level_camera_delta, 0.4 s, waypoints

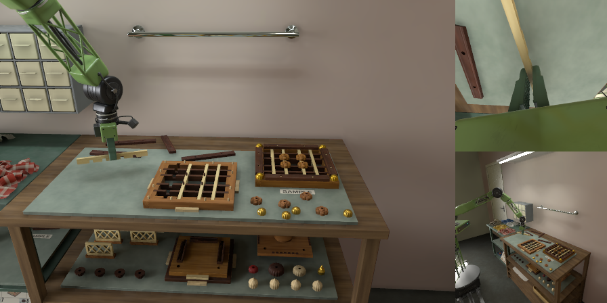R -382 560 1136, 0 100 -2, 29 -2 -96, 8. Base. Camera 625, 0 42 91, 100 1 0

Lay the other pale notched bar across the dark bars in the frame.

R575498469498449501492 B500500500
